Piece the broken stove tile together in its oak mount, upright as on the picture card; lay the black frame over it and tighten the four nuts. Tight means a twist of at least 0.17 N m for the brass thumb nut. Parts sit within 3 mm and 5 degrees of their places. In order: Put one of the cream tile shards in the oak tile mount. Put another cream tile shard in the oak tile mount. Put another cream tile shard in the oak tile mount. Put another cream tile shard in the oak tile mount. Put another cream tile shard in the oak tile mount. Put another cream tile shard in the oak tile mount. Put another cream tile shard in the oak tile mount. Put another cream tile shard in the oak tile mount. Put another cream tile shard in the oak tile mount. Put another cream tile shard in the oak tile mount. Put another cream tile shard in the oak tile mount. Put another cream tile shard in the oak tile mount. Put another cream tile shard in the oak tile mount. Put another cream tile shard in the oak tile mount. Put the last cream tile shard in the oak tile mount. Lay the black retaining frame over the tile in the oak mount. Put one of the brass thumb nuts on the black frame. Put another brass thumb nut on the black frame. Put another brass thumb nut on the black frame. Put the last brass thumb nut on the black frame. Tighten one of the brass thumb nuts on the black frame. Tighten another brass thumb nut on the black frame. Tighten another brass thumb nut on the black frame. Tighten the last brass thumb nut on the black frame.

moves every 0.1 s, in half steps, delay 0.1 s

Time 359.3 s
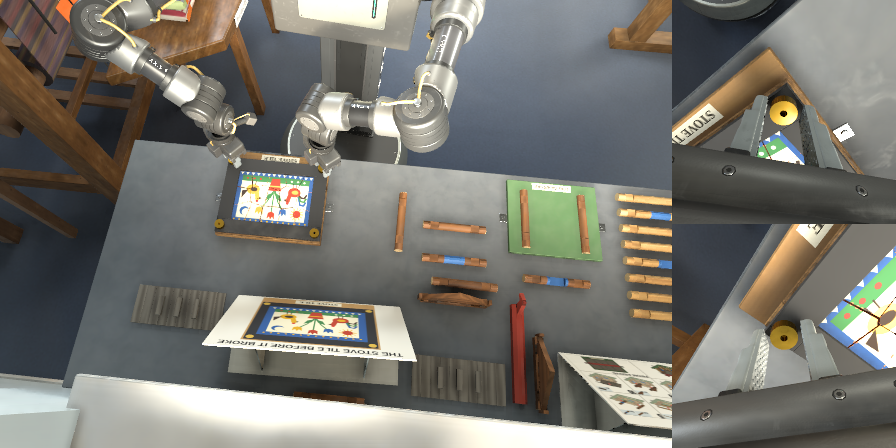C570 R428782405500600500574500432033e381678422 L491782398500600500560500420033e542689377

R500502500500614500500 L500502500500614498500e488476501
R500500500500628500500 L500500500500630498500
R500500500500628500500e496508504 L500500498500630500500
R500500500500628500500 L502500498500630500492
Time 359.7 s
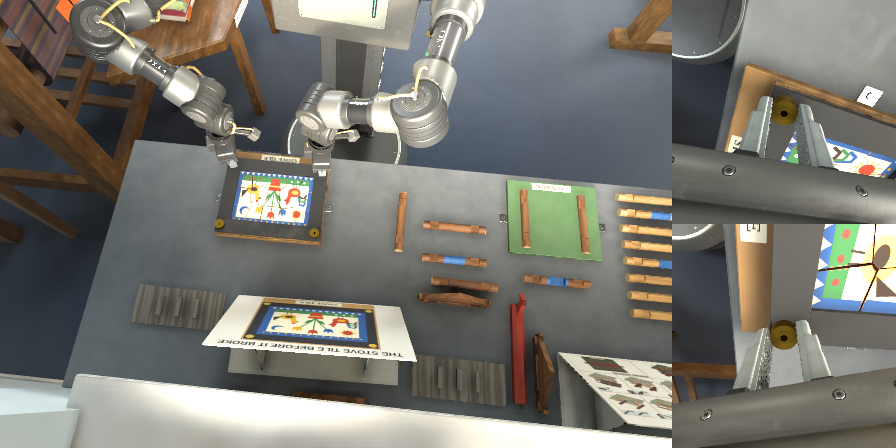C570 R428782405500600500509500400024e380680422 L491782398500600500490500400024e540685377

R500500500500630500500 L502500498498628500500e485472507
R500500500500630500500 L500500498498628500500
R500500500500628500490 L500500498498628500500
R500500500500628502500e498506502 L500500498500630500500e487472507
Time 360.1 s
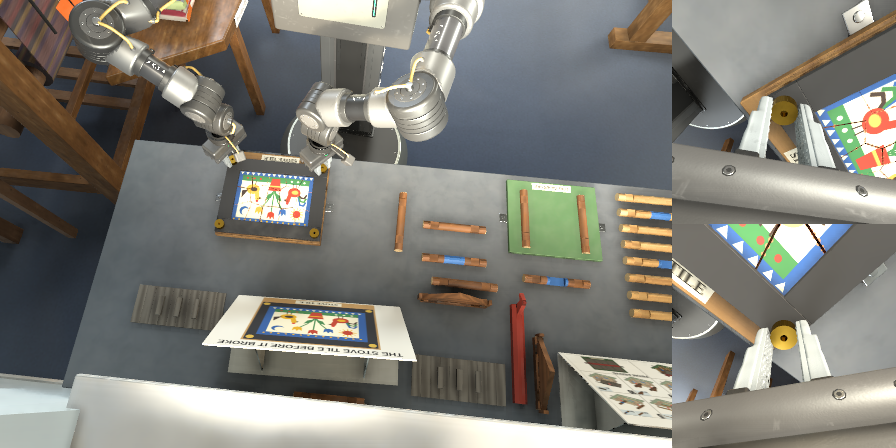C570 R428782405500600500429500430024e379681423 L491782398500600500417500444024e538680378

R500500500500628502500 L500500498500628500500
R500500500500628500500 L500500498498628502500
R500500500500630500500e498508502 L500500498498628502500e481470512
R500500500500630500500 L500500498498630500500
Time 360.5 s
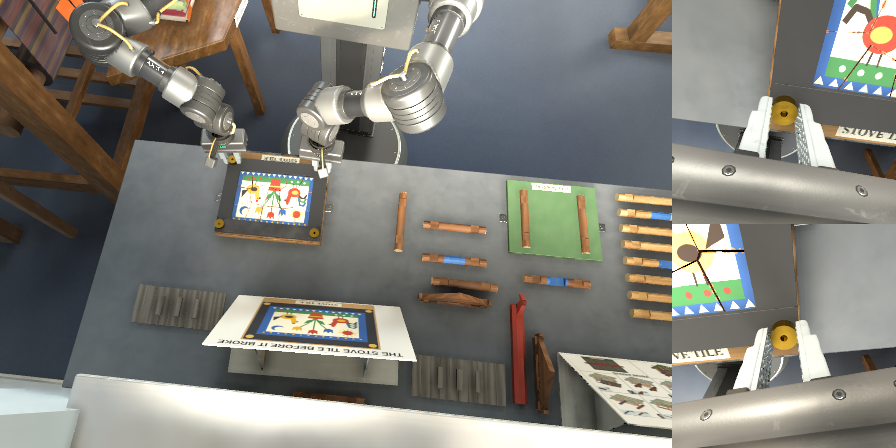C570 R428782405500600500401500510024e378683424 L491782398500600500404500528024e536675379

R500500500500630500500 L500500498500630500500e491490505
R500500500500628500500 L500500498500628500500
R500500500500628500500 L500500498500628500500e502506498
R500500500500628500500 L500500498500628500500
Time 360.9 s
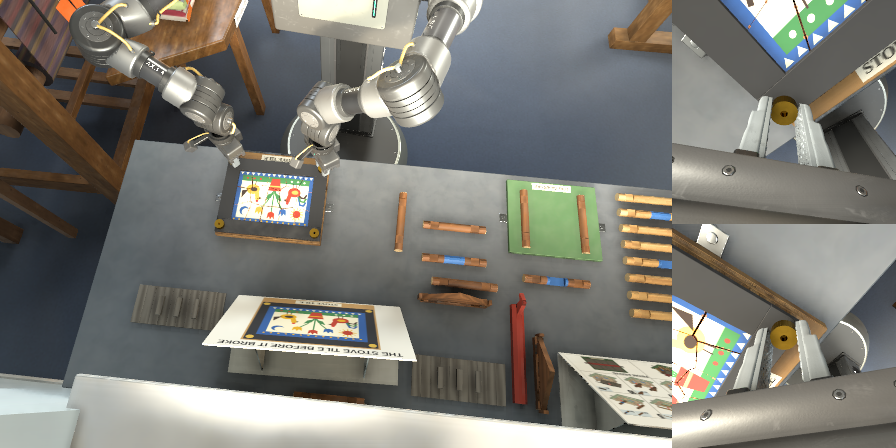C570 R428782405500600500445500584024e377685425 L491782398500600500461500592024e533672381

R500500500500628500500e500504500 L500500498500628502500e504502498
R500500500500628500500 L500500498500628502500e504502498
R500500500502628500500 L500500498500628500500
R500500500500630500500 L500500498498630500500e502504498
